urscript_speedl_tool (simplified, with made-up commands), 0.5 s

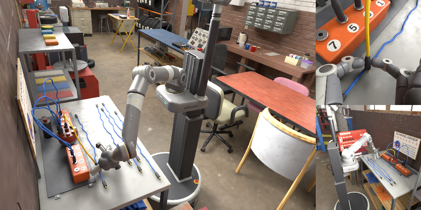R -261 874 832, -61 72 33, 44 -4 90, 13, tips 0 -21 158, 30 125 157, 0 16 160, -30 125 157. Base. Camera 904, 4 50 87, 100 -7 0

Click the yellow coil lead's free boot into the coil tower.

speedl(in_tool([0.000, 0.000, 0.000, 0.00, 0.00, 0.00]), a=5)
rq_move(255)
set_thumb([0.000, 0.025, -0.019])
set_index([0.000, -0.014, 0.012])
set_middle([0.000, -0.043, -0.031])
set_ring([0.000, -0.016, 0.014])
set_base([0.000, 0.000, 0.000])
